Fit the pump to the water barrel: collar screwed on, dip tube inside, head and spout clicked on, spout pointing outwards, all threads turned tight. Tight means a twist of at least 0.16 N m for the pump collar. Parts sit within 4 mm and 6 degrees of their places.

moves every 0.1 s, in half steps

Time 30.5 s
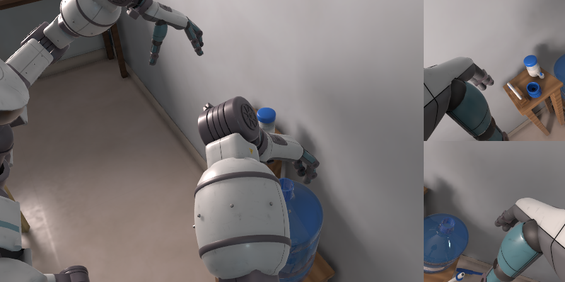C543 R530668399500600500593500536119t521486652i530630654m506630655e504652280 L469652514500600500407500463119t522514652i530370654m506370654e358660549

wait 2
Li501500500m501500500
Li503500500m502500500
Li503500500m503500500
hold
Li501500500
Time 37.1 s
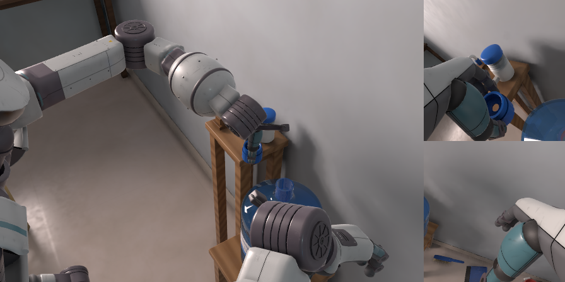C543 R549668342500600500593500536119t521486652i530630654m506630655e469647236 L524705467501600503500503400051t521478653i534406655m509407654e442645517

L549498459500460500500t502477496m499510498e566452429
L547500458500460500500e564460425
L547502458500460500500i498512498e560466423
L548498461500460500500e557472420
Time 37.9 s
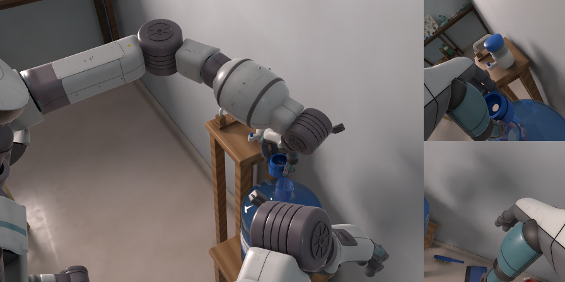C543 R549668342500600500593500536119t521486652i530630654m506630655e469646236 L542705451500600503550503413051t521478653i534406655m508407654e464632487

Le508498486
L503498500
hold
L500500500
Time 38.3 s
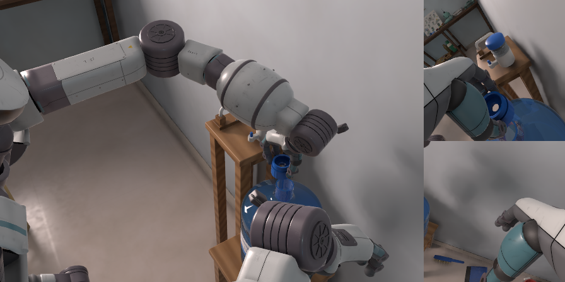C543 R549668342500600500593500536119t521486652i530630654m506630655e469646236 L543705451501600504553503415051t521478653i534406655m508407654e465632485

L501500498
L505500486499500502500e506486485
L507500473e511472471
L508508464499500502500e516472460
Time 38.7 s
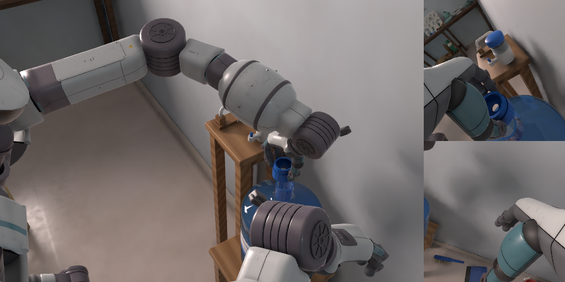C543 R549668342500600500593500536119t521486652i530630654m506630655e469646236 L544705447500600503553502415051t521478653i534406655m508407654e466629482

L510518463e515476459
L505528476499500502500e513480465
L501532491e507482476
L500530500e503494490
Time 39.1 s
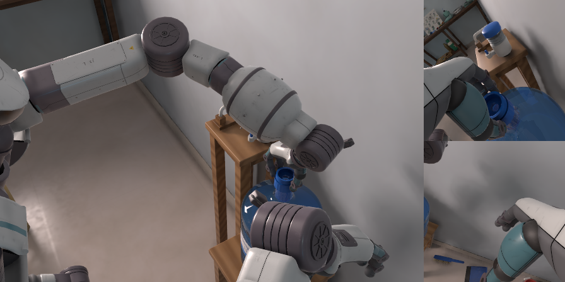C543 R549668342500600500593500536119t521486652i530630654m506630655e469646236 L545711443499600503553503415051t521478653i534406655m508407654e469625475

L499528502e502508497
L499522502
L500516500
L499510502
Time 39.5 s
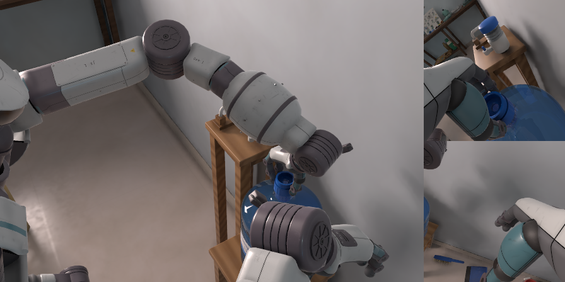C543 R549668342500600500593500536119t521486652i530630654m506630655e469646236 L545714443499600503553502415051t521479653i534406654m508408654e469627474

L499508502
hold
hold
L499508502499540502500t501480497i499510499m501507499
L499508502499582502500t501483497i499509499m501506499e476462540
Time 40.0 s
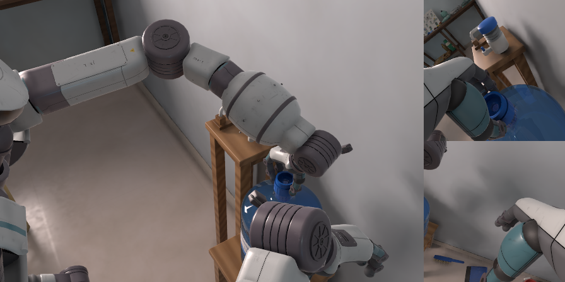C543 R549668342500600500593500536119t521486652i530630654m506630655e469646236 L545714443499600502545503411051t521479653i534406654m508408654e469626475

L499508502499608502500t500484498i499509499m501505499e465448556
L498508499499616502500t501485498i499508499e457456570
Re502502501 L498508499496618502500t501486498e447488595
R502502501 L498508499496620502500e437498605
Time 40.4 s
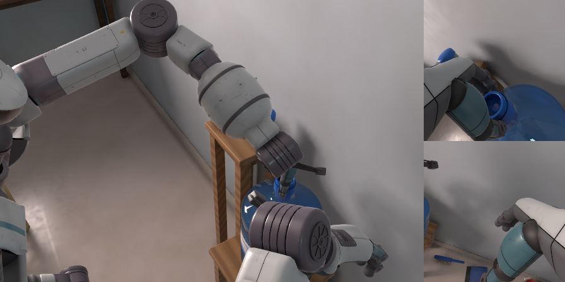C543 R549668342500600500593500536119t521486652i530630654m506630655e469646236 L545714443499600503469503405052t521478653i534406655m509407655e461618489

L498506499496620502500t501486498e429490602
L495506497497618500500t501484498i498510499m500507499
L496506495494614501500t501483497m500508498e426498590
Re500496500 L496506495493610503500
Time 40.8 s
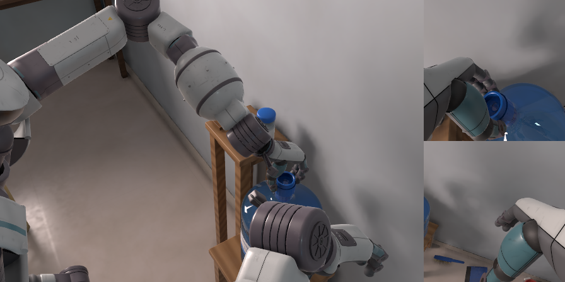C543 R549668342500600500593500536119t521486652i530630654m506630655e469647236 L545715444499600504410501457052t521478653i534405655m509406655e447616507

L496504495496596502500
L495504494496580502500
L493504495495570504500t503483497i499512498m500510498
L495504494495566504500e484502516
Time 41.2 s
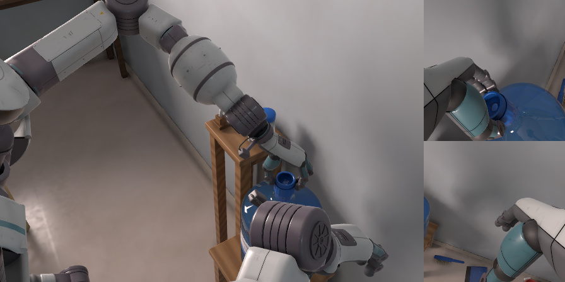C543 R549668342500600500593500536119t521486652i530630654m506630655e469646236 L545715444500600504401499515052t519477653i533405655m509405654e439616516

L496504495496560502500
L496502495498556503500t505483497
L496502495498552503500e492560521
L496502495499552502500e490594527
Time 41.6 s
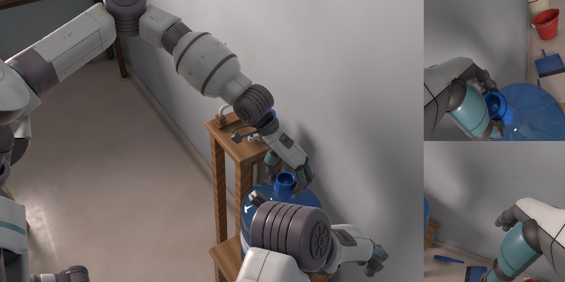C543 R549668342500600500593500536119t521486652i530630654m506630655e469646236 L546715444500600503415499553052t519478653i533406654m508406654e437621519

L496502495499558502500e494620523
L495502497500564503500t505481497e500634510
L495500497499566504500t505483497m500508498e511632491
L495502497499550504500t502492499i500505499m500504499e514596483
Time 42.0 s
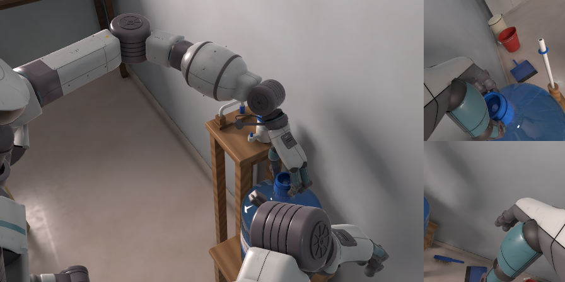C543 R549668342500600500593500536119t521486652i530630654m506630655e469646236 L545715443500600503444498583052t520478653i533406654m508407654e437646521

Lt499500500i500499500m501500500
L494500498502508501500m500499500
Lt501500500m500499500
Lt502500500i500499500m500499500
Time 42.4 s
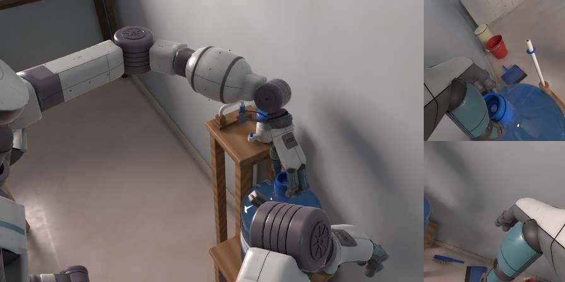C543 R549668342500600500593500536119t521486652i530630654m506630655e469646236 L545715443500600503454498589055t518480653i533404654m508404654e438651520

Lt502502500i500498500m500499500
L500500500500482500500t501503500i500496500m500497500
L498500499500456500500i500497500e482460519
L498498499500440500500i500499500
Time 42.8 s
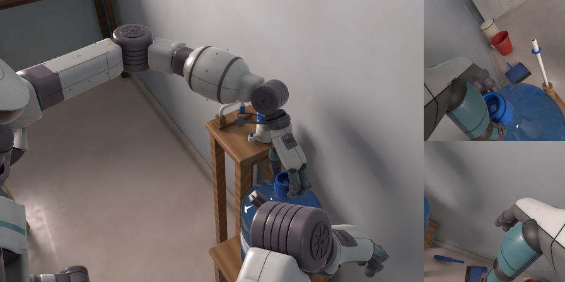C543 R549668342500600500593500536119t521486652i530630654m506630655e469646236 L545716443499600503442497581061t519483653i533401654m508402654e436649521

L498496499500436500500t501500500e484438516
L500500497500438497500m501500500e494436505
L498500499501440498500
L498500499501442498500t501500500e503460495
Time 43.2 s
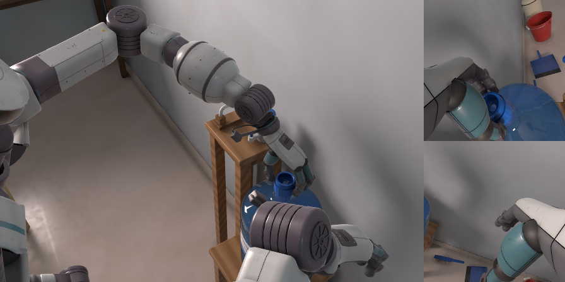C543 R549668342500600500593500536119t521486652i530630654m506630655e469646236 L545716443499600503413498549061t520483653i533401654m509401654e435636523

L498502499500438500500
L498500499501432498500e515486486
L500500500501430498500
L501500498503422500500e534498470
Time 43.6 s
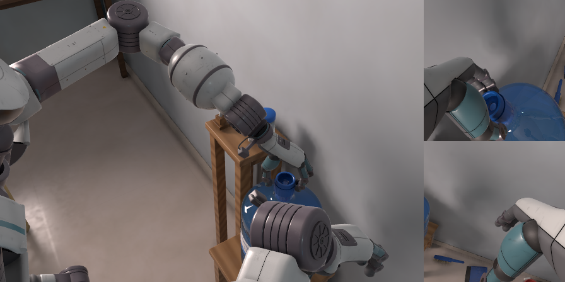C543 R549668342500600500593500536119t521486652i530630654m506630655e469645236 L545715443499600502400499504062t521483653i533401654m509400654e437633521

L500502500503410500500
L501500498503396500500e563504439
L500502500503388500500e572506424
L501502498504384501500
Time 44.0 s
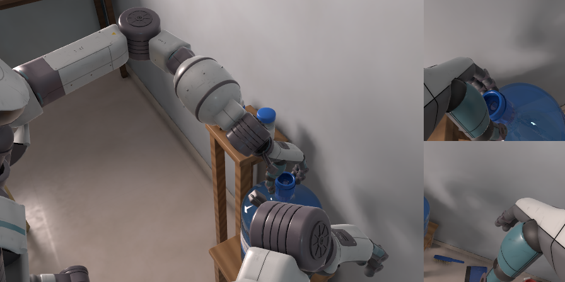C543 R549668342500600500593500536119t521486652i530630654m506630655e469646236 L545716443500600500421500439061t521483653i533401654m509401654e448635510

L501500498506382502500e580524402
L500506497506382502500e576516397
L501502498504382501500e565496399
L501498498503384502500e558482399
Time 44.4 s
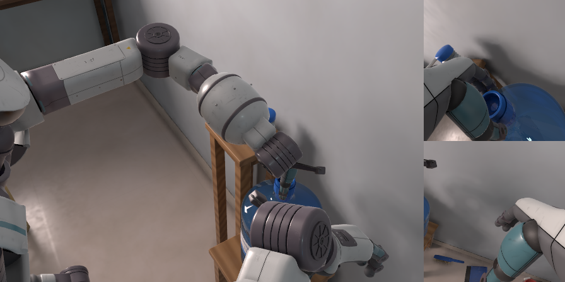C543 R549668342500600500593500536119t521486652i530630654m506630655e469646236 L545716443501600501491501400061t521483653i533401654m509401654e462637492

L497500498503390502500e552468400
L497500498503406502500t500497500i500502500m500502500e540458413
L501496498503444502500t500495500i500505500m500505500e521462444
Lt501500500
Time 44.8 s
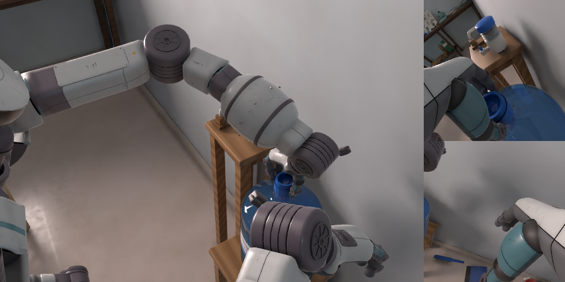C543 R549668342500600500593500536119t521486652i530630654m506630655e469646236 L545716443500600503551502414058t520482653i533403655m509403654e469631476

Li500505500m500505500
L497500500499512502500t501493500i500502500m500502500
L498500499499548502500t502474496i499509498m499509497
L498500499499584502500t503459490i499516497m499515495e478462541
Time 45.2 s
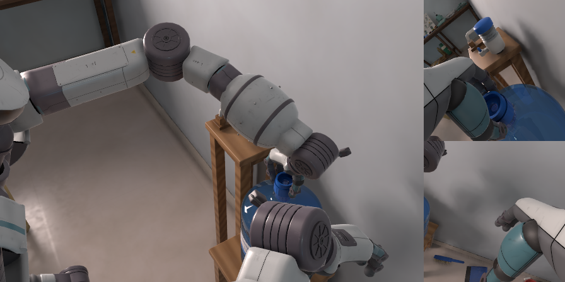C543 R549668342500600500593500536119t521486652i530630654m506630655e469646236 L545716443499600503541503409053t521480653i533407654m509407654e468629477

L498500499499606502500t503458488i499518496m499517494e464446558
Re500502500 L497500500496616502500t503462490i498520496m500518495
L497500500496618502500t502467492i498518497m500516496e446454582
L497498500496618502500t502472494i498515498m500513497
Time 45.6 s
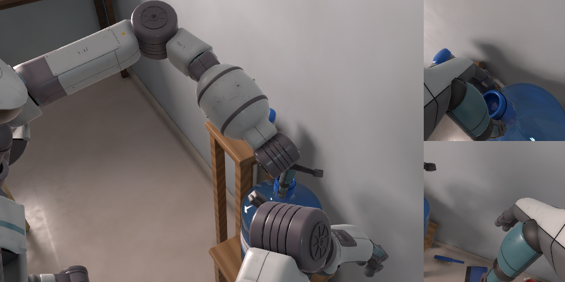C543 R549668342500600500593500536119t521486652i530630654m506630655e469646236 L545716443499600503465502406051t521478653i534406654m509407654e460619490

L497498498497618500500t501478496i499512499m500510498e433474590
Re500496500 L495498497496618502500t500484498i499509499m500507499
L495498497496614502500t500489499i499507499m500506499e427490585
Re503508502 L495498497494608501500t499493499i499506499m501505499e436502572
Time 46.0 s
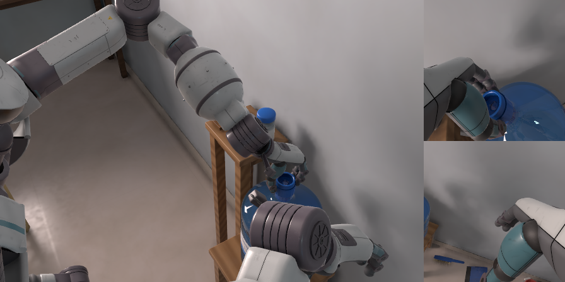C543 R549668342500600500593500536119t521486652i530630654m506630655e469646236 L545716444499600504408501461052t521477653i534404655m509406655e447615507

L496498495494592501500t499495499i500506499m501504499
L495498497493576503500t500493499i500508499m501507498e470482525
L495500497495566504500t502488498i499510499m500510497
L496498495496562502500t503482497i499514498m500514497
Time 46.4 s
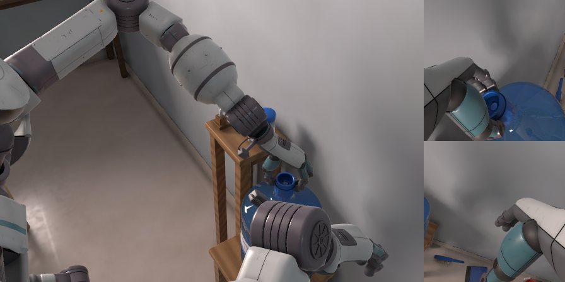C543 R549668342500600500593500536119t521486652i530630654m506630655e469646236 L545716444499600504402499517053t518477653i534404655m509404655e440613514

L496498495497556500500t504479496i498515498m500516496
L498498496497552500500m500515496e490536520
L498498496499550502500t505481497i499513498m500514497e489572529
L498496496498550503500t505482497i499512498m500513497e486598534
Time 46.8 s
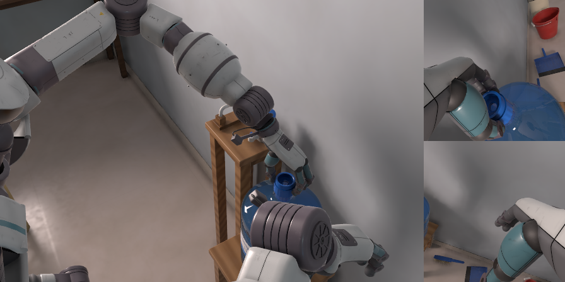C543 R549668342500600500593500536119t521486652i530630654m506630655e469645236 L545716444500600504415498552052t518478653i534406655m509405655e438620518

L498496496496554502500m500512497e490616527
L498496496497560500500t505484498i499510499m500510498e497630515
L497496498497564500500t505484498e506634499
L497496498499552502500t504485498i499509499m500509498e511602488
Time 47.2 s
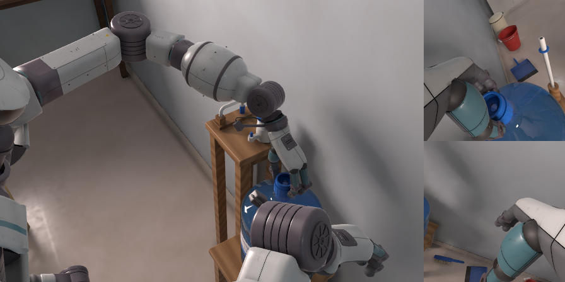C543 R549668342500600500593500536119t521486652i530630654m506630655e469646236 L545717444500600503443497582052t520478653i534406655m509406655e437644521

L495496497499528502500t504486498i499509499
L495496497499510502500t503487498i499508499m500508498
Lt503488498i499507499m500507498
hold
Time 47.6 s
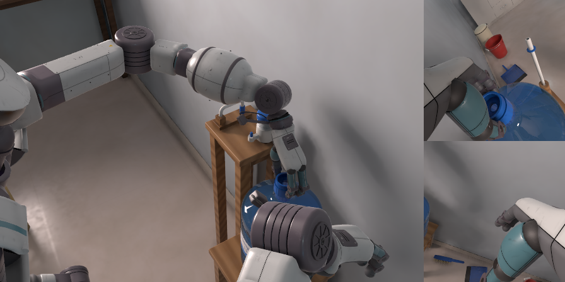C543 R549668342500600500593500536119t521486652i530630654m506630655e469646236 L545717443500600503454498589052t519479653i534406655m508406655e438651520

hold
L498498499500500500500
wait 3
L500500500500500500500
hold
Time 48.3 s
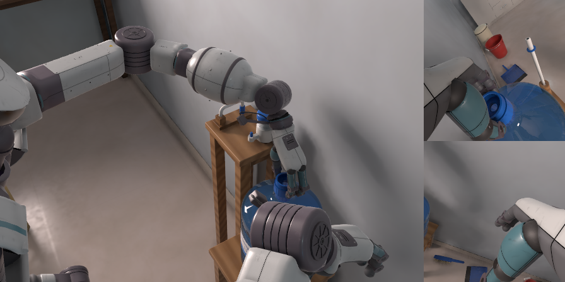C543 R549668342500600500593500536119t521486652i530630654m506630655e469646236 L545717443500600503454498589052t520479653i534406655m508406655e438651520

hold
hold
L500500500
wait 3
L496498499t502489499i499506499m500505499
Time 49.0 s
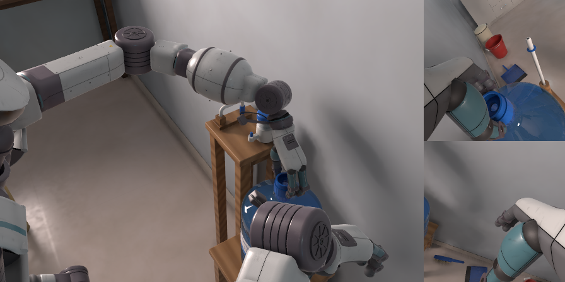C543 R549668342500600500593500536119t521486652i530630654m506630655e469646236 L546717443500600503454498589052t520479653i534406655m509407655e438651519

L494496498499500502500t501496500i500502500m500502500
Lt500501500i500499500m500499500
hold
Lt501501500i500499500
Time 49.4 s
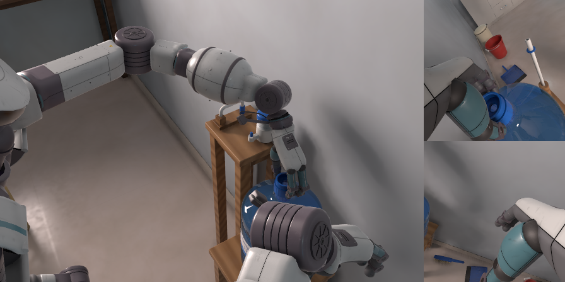C543 R549668342500600500593500536119t521486652i530630654m506630655e469646236 L545716443500600502454498589056t520481653i534405655m508404655e438651520

L497498500500496500500t501501500i500499500m500499500
L497498500500474500500t501503500i500497500m500498500
L498500499500450500500t500503500i500497500m500497500
L498498499500438500500t500502500m500498499e482452519
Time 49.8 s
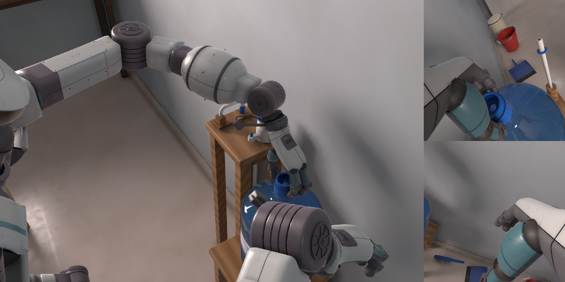C543 R549668342500600500593500536119t521486652i530630654m506630655e469646236 L545717443499600502435497576061t520483653i534402655m508402655e436649522

L500498497501436498500
L498498499501436498500e487472511
L498500499501438498500t501500500e490514507
L498502499501436498500t501499500
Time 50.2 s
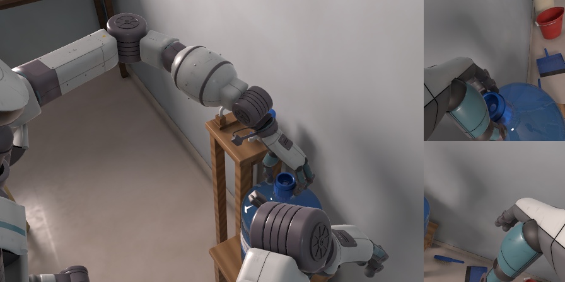C543 R549668342500600500593500536119t521486652i530630654m506630655e469646236 L545716443498600502408498540062t521483653i534401655m508401654e434643524

L500502500501430498500m501500500
L501498498501426498500
L500500497501420498500
L501500498504408498500e546508459
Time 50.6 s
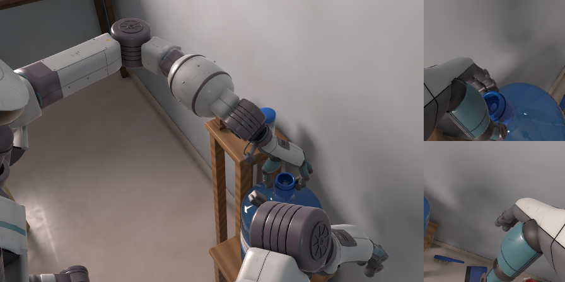C543 R549668342500600500593500536119t521486652i530630654m506630655e469646236 L545716443499600501401499486062t521483653i534401655m509400654e436646522

L501502498504398498500
L503500500504390501500e576506424
L500502500504384501500
L501500498504382501500e580520402
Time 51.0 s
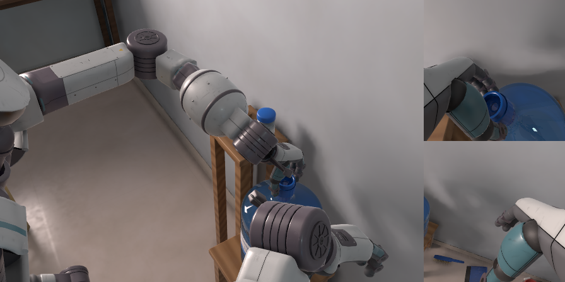C543 R549668342500600500593500536119t521486652i530630654m506630655e469646236 L545716443500600501440501420061t521483653i534401655m509401654e449649509

L500504497504382501500e579494397
L500502497506382502500e574448393
L498500499505384503500e571424391
L501498498503388502500e557418396
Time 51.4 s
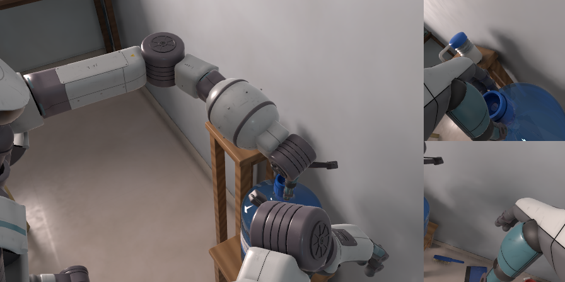C543 R549668342500600500593500536119t521486652i530630654m506630655e469646236 L545717443500600501517501401061t521483653i534401655m509401654e463642489

L500500500503400502500t500498500i500502499m500501500e546432405
L500494500503436502500t500495500i500505499m500505500e524452439
L500496500i500505500
Lt500501500i500504500m500504500
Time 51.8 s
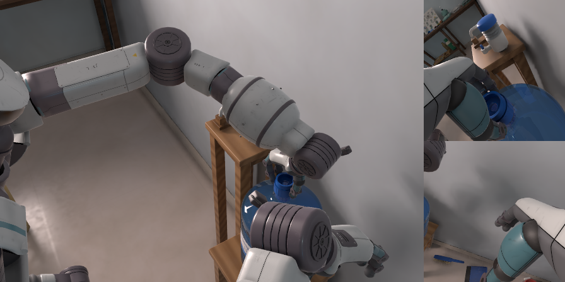C543 R549668342500600500593500536119t521486652i530630654m506630655e469646236 L545716443500600503552503415056t521481653i534405654m509405654e469633476

L500500500499506502500t501499500i500499500m500499500
L498500499499540502500t502483498i499506499m500506499
L498500499499578502500t503466493i499514498m499514497e479462539
L498500499499604502500t503455487i498521496m499520494e469448554
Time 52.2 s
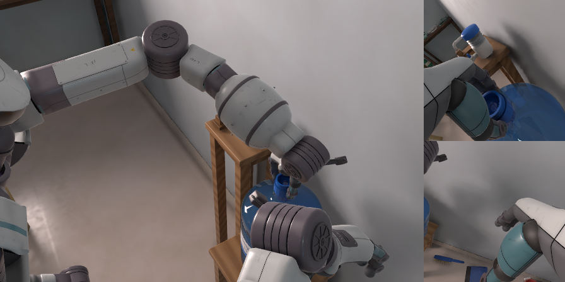C543 R549668342500600500593500536119t521486652i530630654m506630655e469646236 L545716443499600503519503402051t522478653i534406654m509407654e467629480

L497498500499614502500t503459488m499518494
L497498500497618500500t502461489i498522495m499519494e447452580
Re498496499 L496498499496620502500t502465491i498519496m500517495e437458588
L496498499496620502500t501471493i499516497m500514496e431470593
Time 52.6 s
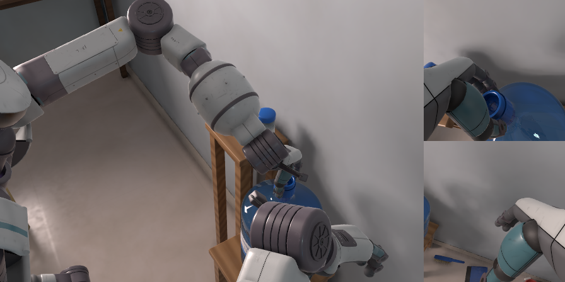C543 R549668342500600500593500536119t521486652i530630654m506630655e469647236 L545717443499600504441502419051t522477653i534406654m509407654e458620494

L496498499496618502500t501477495i499513498m500511497e425480594
L494496498494614501500t500482497i499510499m500509498e428494586
L495496497494610501500t500487498i499508499m500507499e434500575
Re502502501 L495496497494596501500t500488498
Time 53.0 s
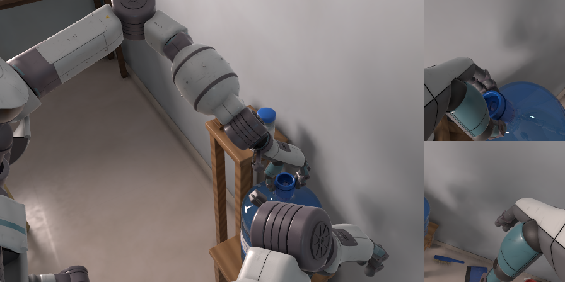C543 R549668342500600500593500536119t521486652i530630654m506630655e469645236 L545717444499600504401500484052t521478653i534405655m509405655e445617510

L495496497494578501500i499510499e462482532
L495498497496568502500t501485497i499512498m500511497
L495496497498564503500t502480497i498514498m500513497e487484508
L495496497496558502500t503478496i498515498m500514496
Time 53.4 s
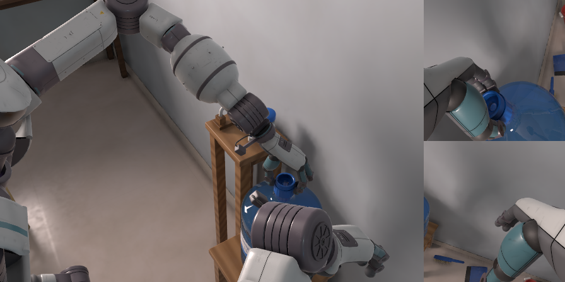C543 R549668342500600500593500536119t521486652i530630654m506630655e469647236 L545717444500600504405498531051t520477653i534405655m509405655e439615515

L497496498496554502500
L497496498496552502500e493550520
L498496496499552502500t504480497i499514498m500513497e490584527
L498496496499554502500t503481497i499513498m500512497e489616529
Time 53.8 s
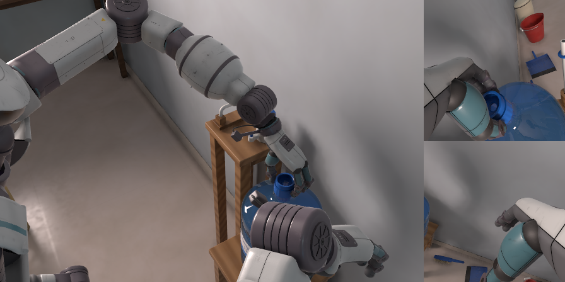C543 R549668342500600500593500536119t521486652i530630654m506630655e469646236 L545717444500600503422498563051t521478653i533406655m508406654e438624519

L497494498499560502500t502481497i499512498e494634518
L497494498499564502500t501482497i499511498m500510498e504634501
L495496497499556502500t500483497m501509498e511606488
L495496497499532502500i499511498
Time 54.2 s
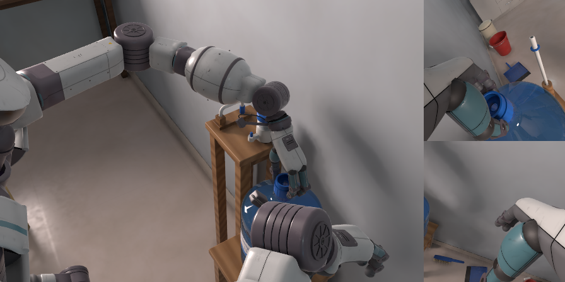C543 R549668342500600500593500536119t521486652i530630654m506630655e469646236 L546717443500600503451497587052t526479654i533406655m508407654e438649520

Lt496482497
L494494498499504502500t495480496i500512498
Lm501509497
Lt494480496
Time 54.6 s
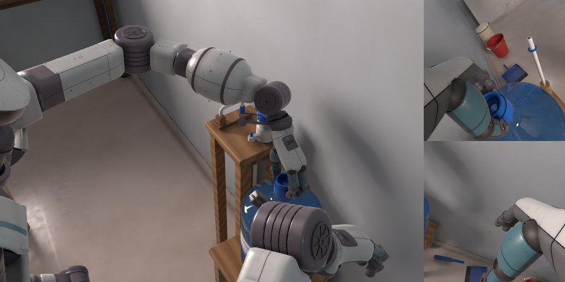C543 R549668342500600500593500536119t521486652i530630654m506630655e469646236 L545717443500600502452498588052t526479654i533406655m508407654e438651520

L498498499500500500500
Lt494480496
hold
hold
L500500500500500500500t493480496
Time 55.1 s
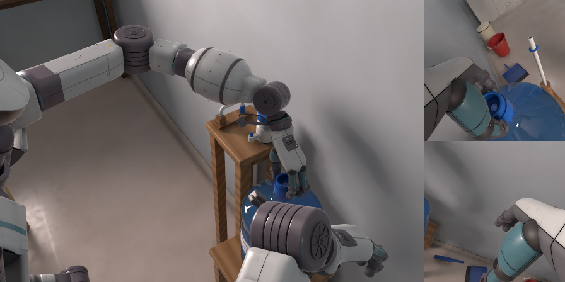C543 R549668342500600500593500536119t521486652i530630654m506630655e469646236 L545717443500600502451498587052t525479654i533406655m509407654e438651520

hold
hold
hold
L497498500500508500500t494485497i500509499m500507498
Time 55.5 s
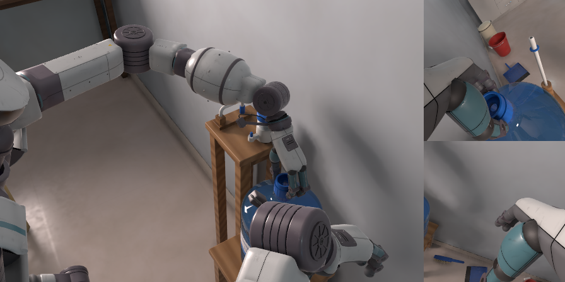C543 R549668342500600500593500536119t521486652i530630654m506630655e469646236 L545717443500600503449498586052t524479654i533406655m509407654e438651520

L496492499499510502500t498495500i500503500m500502500
L496478499t500501500i500499500m501500500
L497458498m501500500
L494430491t500501500m500500499e500462503
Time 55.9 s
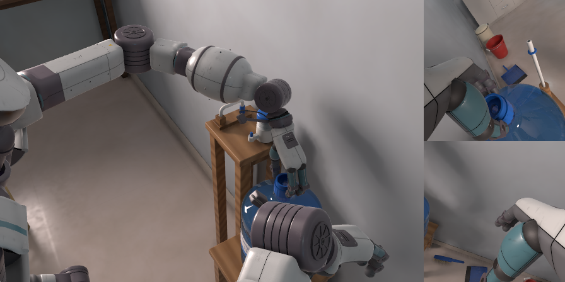C543 R549668342500600500593500536119t521486652i530630654m506630655e469646236 L545714443499600502453498588055t524480654i533405655m509405655e438650520

L489420477500498500500t500501500i500499500m500499500
L478442448498488499500t499504500i500495500m500495500
L467478420497480498500t497497499i500502500m500501500
L458500404496478499500t497493499i500507500m500506500e501472498
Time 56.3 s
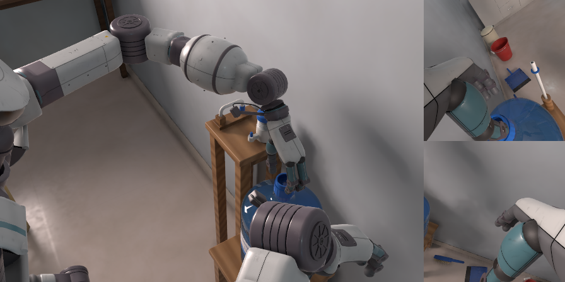C543 R549668342500600500593500536119t521486652i530630654m506630655e469646236 L541703433500600501446499584058t523482654i533403655m509403654e437642521

L458502401496478499500t498489500i500511500m500511500e509468491
L456504400494478498500t500489500i500511500m500511500e515472486
L455506401495478497500t500490500i500505500m500506500
L459504406495478497500t500497500i500506500m500505500
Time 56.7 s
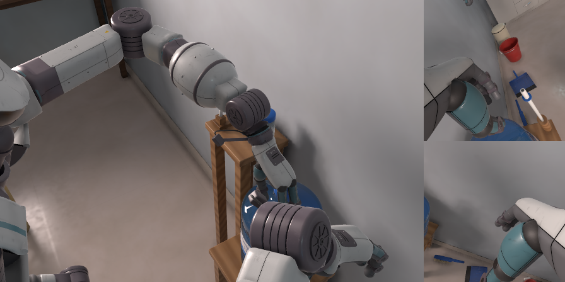C543 R549668342500600500593500536119t521486652i530630654m506630655e469646236 L532704413502600499433502575033t522469653i533415655m509416654e440636518

L466500417494480498500t500497500m500504500
L473504439496486499500i500502500m500501500e520492480
L484502461497492500500t501485496i499507498m500507498
L493500483t500498500i500501500m500501500
